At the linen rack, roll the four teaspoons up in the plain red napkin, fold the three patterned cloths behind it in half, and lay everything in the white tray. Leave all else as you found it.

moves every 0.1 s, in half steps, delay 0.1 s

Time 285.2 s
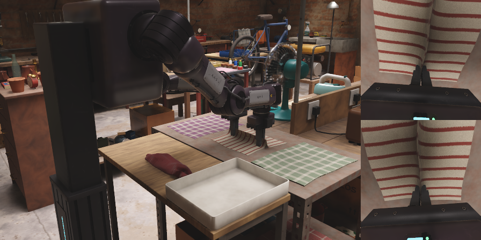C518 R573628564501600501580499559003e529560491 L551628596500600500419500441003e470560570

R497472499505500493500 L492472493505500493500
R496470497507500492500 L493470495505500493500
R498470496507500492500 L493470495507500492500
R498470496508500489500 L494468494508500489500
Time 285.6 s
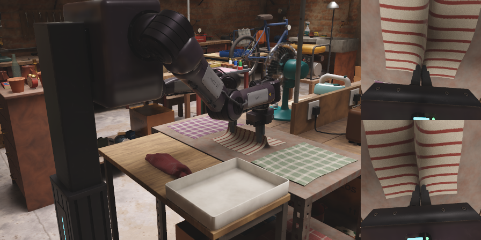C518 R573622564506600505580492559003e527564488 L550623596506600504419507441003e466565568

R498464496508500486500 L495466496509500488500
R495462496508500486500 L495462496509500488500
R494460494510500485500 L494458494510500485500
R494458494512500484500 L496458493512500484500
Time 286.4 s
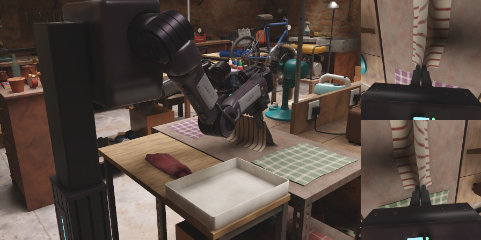C518 R572606562527594519576467556003e521572480 L549606594527594520424533444003e456574563

R497460495511500487500 L496462493510500485500
R498460492509500488500 L496462493508500486500
R497462490509500488500 L498462492508500486500
R498462492509500488500 L498462492509500488500
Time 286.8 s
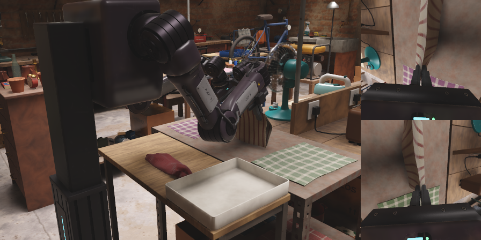C518 R572597561536589527572455553003e520575475 L549598592537589527428545447003e452576564

R498464492508500486500 L498464492509500488500
R500464491508500486500 L498464492509500488500
R498466492509500488500 L498466492508500489500
R499478494 L499478494505500493500
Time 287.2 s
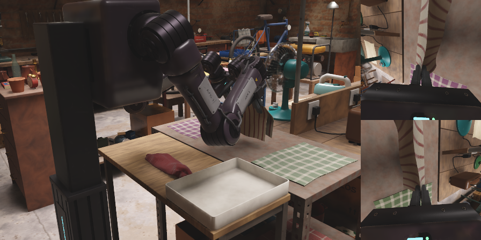C518 R572589559545583533567444549003e522575469 L549590591545583533433555451003e448576568

R498492496
hold
L497498499
hold
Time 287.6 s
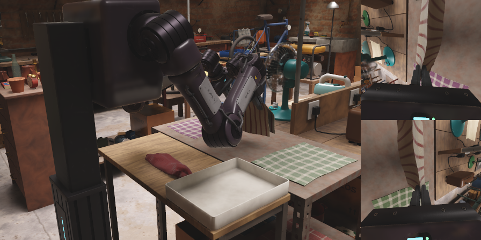C518 R572587559547581534565441548003e523576468 L549587590547581535435558452003e447576569

hold
hold
hold
hold
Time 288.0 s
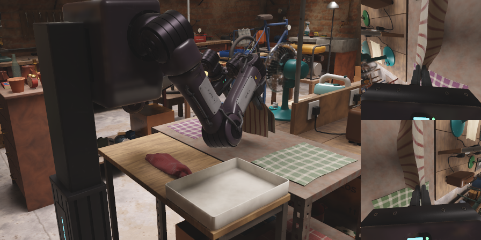C518 R572587559547581534565441548003e523576468 L549587590547581535435558452003e447576569

hold
hold
B496503500
B489507500
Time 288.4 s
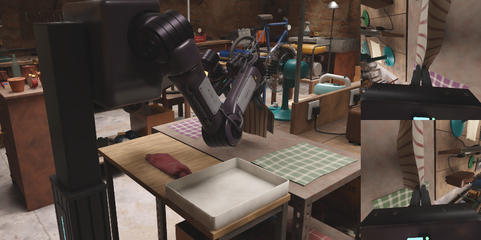C518 R572587559547581534565442548003e523576468 L549587590547581535435558452003e447576569

B481513500
B474518500
B468523500
B462527500
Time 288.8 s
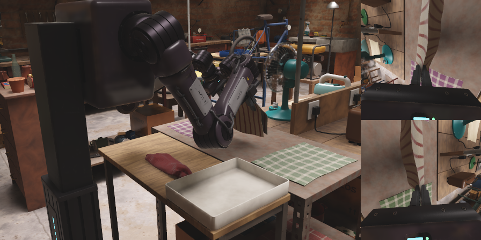C518 R563587558547581535566442548003e513576467 L540587590547581535434558452003e437576568

B456530499
B452533499
B449536499
B447537500
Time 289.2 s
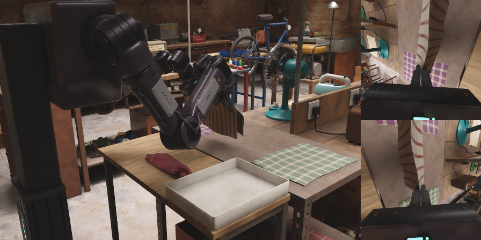C518 R540587557547581534566442548003e490576466 L517587589547581535434558452003e415576568

B445538500
B444539500
B445538499
B447537499
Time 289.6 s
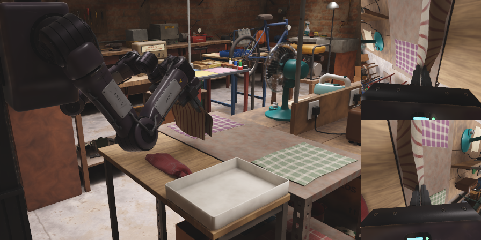C518 R510587556547581534566442548003e461576466 L487587588547581535434558452003e385576567

B450535500
L502500499 B453532500
B458529500
B463526499
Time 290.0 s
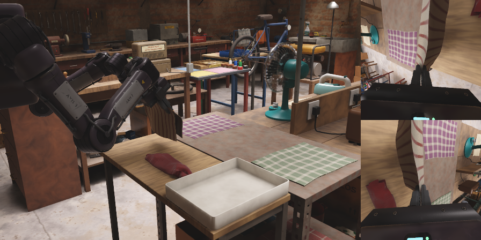C518 R482587556548581534566441548003e433575465 L459587587547581534434559452003e358576567

B469522499
B476517500
B483512500
B491506500
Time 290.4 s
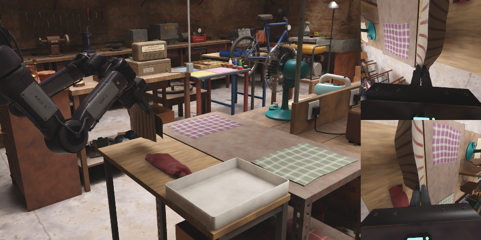C518 R465586555548581534566441548003e416575464 L442587587547581534434559452003e340576566

hold
hold
hold
hold
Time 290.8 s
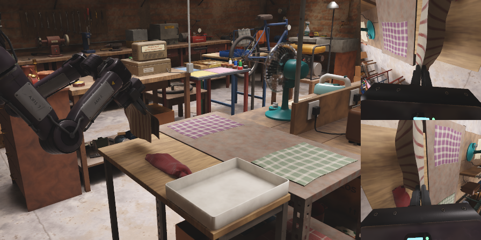C518 R463587555547581534566442548003e414575464 L440587587547581534434558452003e338576566

hold
hold
hold
hold
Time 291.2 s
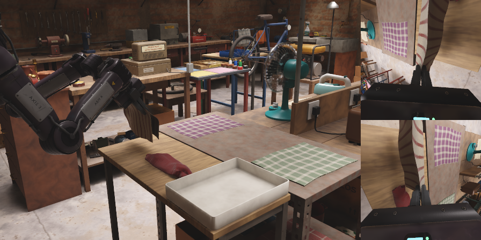C518 R462587555548581534566441548003e413576464 L440587587547581534434559452003e338576566

hold
hold
hold
hold
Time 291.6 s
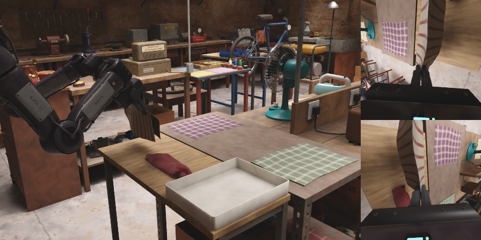C518 R463587555547581534566442548003e413576464 L440587587547581534434558452003e338576566

hold
hold
hold
hold
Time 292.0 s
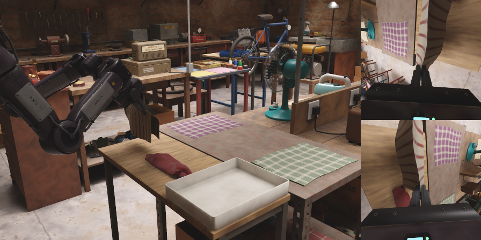C518 R463587555547581534566442548003e413576464 L440587587547581534434558452003e338576566

hold
hold
hold
hold
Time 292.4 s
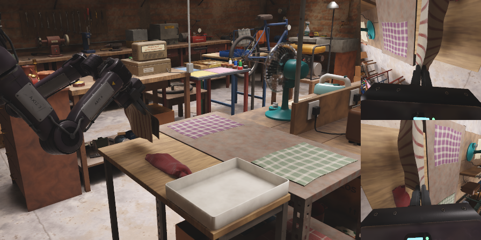C518 R463587555547581534566442548003e413576464 L440587587547581534434558452003e338576566

hold
hold
hold
hold
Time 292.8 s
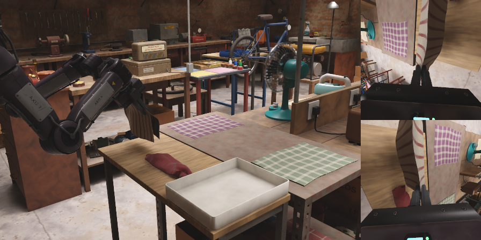C518 R463587555547581534566442548003e413576464 L440587587547581534434558452003e338576566

hold
hold
hold
hold
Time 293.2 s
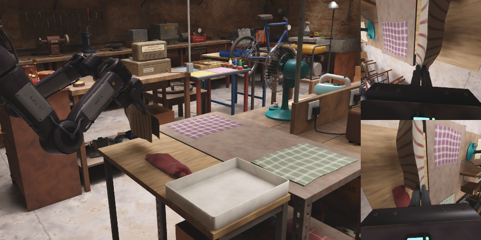C518 R463587555547581534566442548003e413576464 L440587587547581534434558452003e338576566

hold
hold
hold
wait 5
R503514505 L503514505
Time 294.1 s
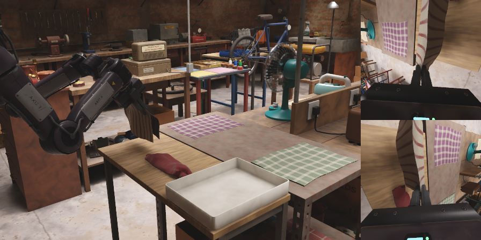C518 R463587555547581534566442548003e413576464 L440587587547581534434558452003e338576566

R509530511 L508530510
R510536510502500499500 L509536511501500497500
R506534506 L505534509
R501532502501498497500 L499532503501500497500
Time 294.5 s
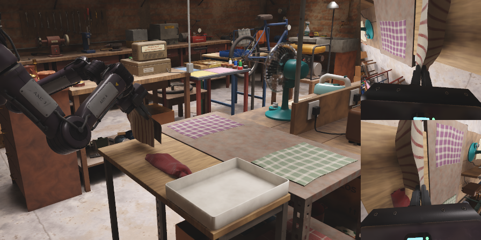C518 R465594557548581534566441547003e420572460 L442594589548581535435559452003e335573573

R497528499503498496500 L496528500503500496500
R493528495504500498500 L491528496503500496500
R489526492504500498500 L489526492503500496500
R485524490503500496500 L485526490503500496500
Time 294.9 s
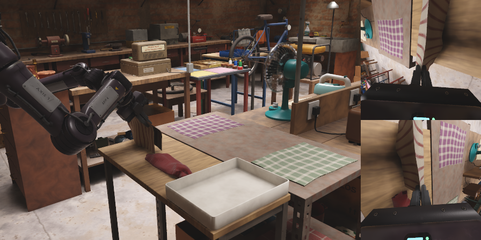C518 R464600557549579536564439547003e426569453 L441601589549579536436561453003e330571581

R481524486504500495500 L481524486503500496500
R478524485504500495500 L479524482504500495500
R477524483504500495500 L477524483503500494500
R474526482503500494500 L474524482503500494500
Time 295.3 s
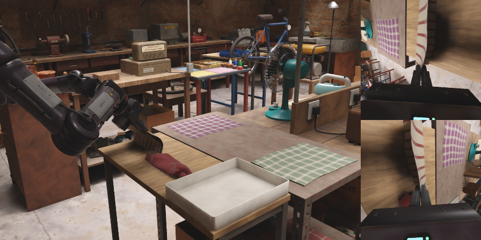C518 R460606554552577538562436545003e429566446 L437606586552577538438564455003e324568586

R471528480503500494500 L472528479504502495500
R471526480504498495500 L472528479504502495500
R471524480504498495500 L471524480505500493500
R471522480505500493500 L471522480505500493500
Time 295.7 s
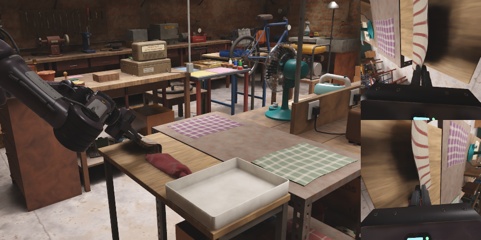C518 R454612550555573540559432543003e434561440 L431613581555573540441568457003e319563593

R472522479505500493500 L472522479503500494500
R475520480504500495500 L473522480503500494500
R475520484504500495500 L477518483504500495500
R475518484503500494500 L477516483504500495500
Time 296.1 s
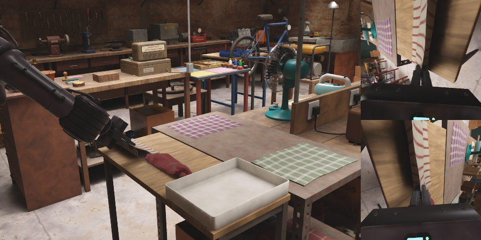C518 R448617546558570543556428541003e439555438 L425618577558569542444572459003e318556598

R477516483503500494500 L477518483504500495500
R477516483504500495500 L477516483504500495500
R477516483504500495500 L478514485503500494500
R478514485502500495500 L478514485503500494500
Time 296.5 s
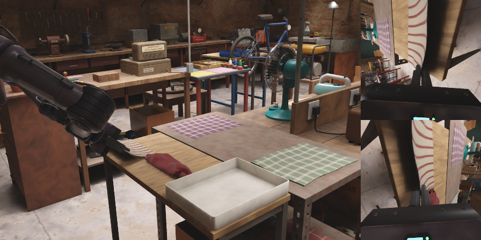C518 R444621542561566545553425539003e442550441 L421622574561566544446575461003e321552600

R478512485502500495500 L480514484506500494500
R478512485504500495500 L480512484506500494500
R481510486504500495500 L482508487504500495500
R488506491 L487504493
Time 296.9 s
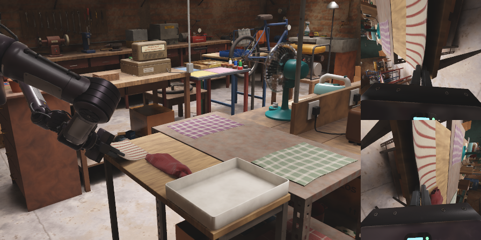C518 R439624539563563546550422537003e445547448 L416625571563562546450578464003e328549601

hold
hold
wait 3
R499500498 L499500498
hold
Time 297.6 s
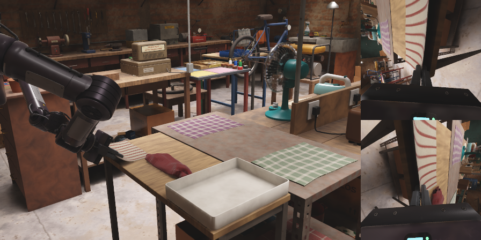C518 R438625538563562546550421537003e445546450 L415625570564562546450579464003e330549601

hold
hold
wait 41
R494498497503500496500 L494498494503500496500e520492498
R490498494505500493500 L490500494503500494500e535488497
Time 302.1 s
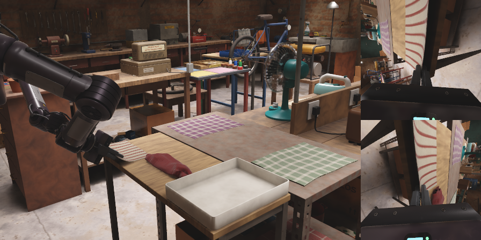C518 R438625538564562547550421536003e445546450 L415625570564561546450579464003e330549601

R493498495505500493500 L491500496505500493500e531492494
R495498496504500495509 L494498497504498495510e524496494
R499496498 L499494498503498496509
R503492501501500497521 L503492501503500496521
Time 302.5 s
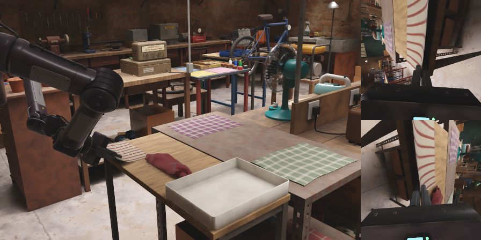C518 R437625538566557549546418534003e446543458 L414625569566558548454582466003e337547600

R504488503 L504488503
R501488502501500497512 L501488502502500499523
R496494497 L496492500
R491496496504500498500 L490496494501500497512e504504495
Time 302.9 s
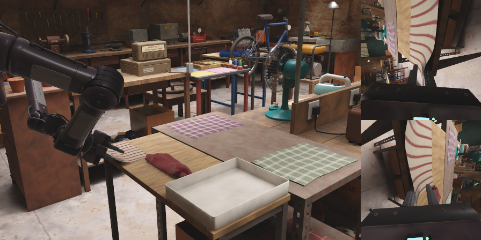C518 R438623538567556549545417533026e447541459 L415623570567556549455583467023e339545600

R483496489 L486496487503500496500e514508488
R479496487501500497504 L480496484e522506486
R478498485 L480496484
R479498487502500499500 L481498486
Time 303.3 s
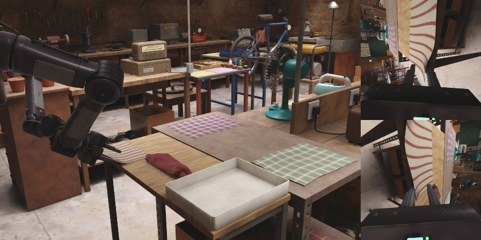C518 R435623536567555550544416533030e446539465 L412623568568555549456584468028e342546598

R479498491e484526513 L481498486501500497500
R483498489e473560492 L482498487501500497503
R491498484e479552487 L490498490e502512487
R497498490501502497500e491522491 Le465536499
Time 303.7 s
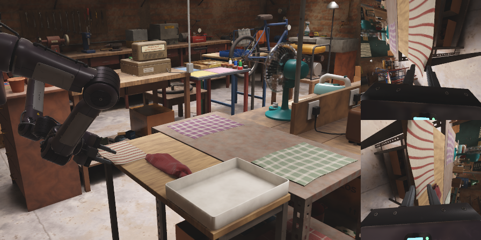C518 R431623534567555550544416532030e443543469 L409623565569554549457584468028e350544594

Le443544504
L496498500e437544502
R497498499 Le436544499
Le435542495
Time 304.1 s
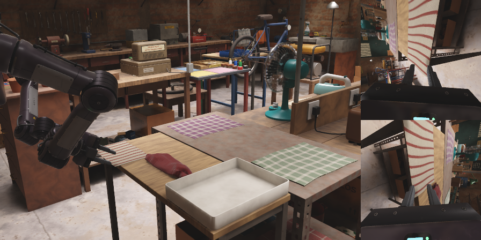C518 R431622533568554550544416531030e441546470 L408623565568554549457584468031e340553594

Le437540489
Le439536485
Le441534480
Le441534476
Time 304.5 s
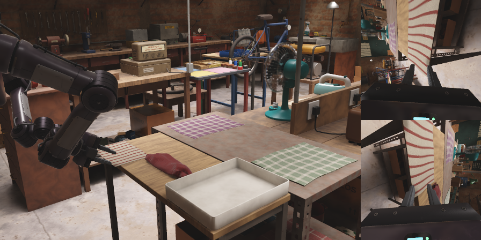C518 R432622533568554550543416531030e442546470 L408623565568554550457584468031e326562592

Le443532472
Le449530469
Le448528464
Le434536450
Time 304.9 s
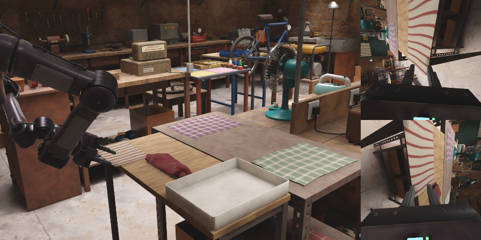C518 R431622533568554550543416531030e442546470 L409623565568554549457584468031e315568587

Le444530453
L499496498e456524453
Le458522448
L499498498e459520443
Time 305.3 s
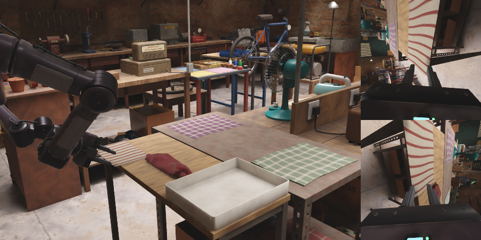C518 R431622533568554550543416531030e442546470 L408623565568554549456584468031e302575576

Re500510479 Le455524436
Re495528462 L495500498500498500500e479510466
Re490542444
Re481562424
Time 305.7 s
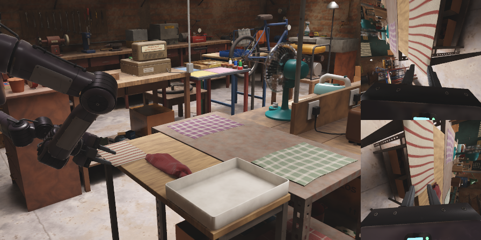C518 R432622533568554550543416531030e442547469 L408623565568554550457584468031e296578568

Re471580397
R502498492499500498500e473554421
R497496499e472540440
Re466538443
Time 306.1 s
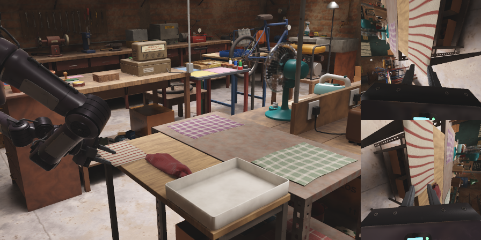C518 R431622533568554550544416532030e437558454 L408623565568554550457584468031e296578567

Re464536447
Re461534451
Re456532453
Re454532457
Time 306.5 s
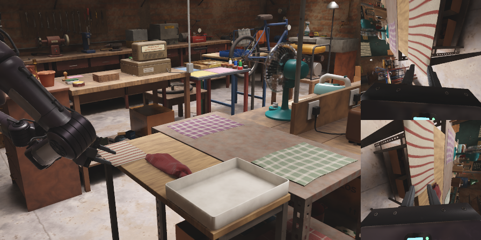C518 R432622533568554550544416532030e429567442 L408623565568554550457584468031e296578567

Re451530461
Re447528463
Re442526466
Re440524469
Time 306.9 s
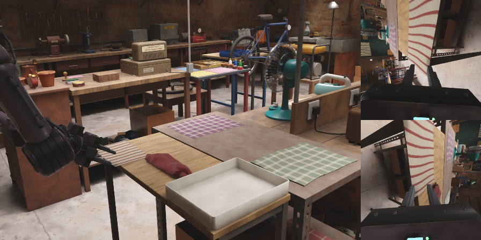C518 R431622533568554550544416532030e418573433 L408623565568554550457584468031e296578567

Re437522473
Re435520477
R494498497502500499503e434518479 L495498496
R480498484e451510481 L479498487502500499500
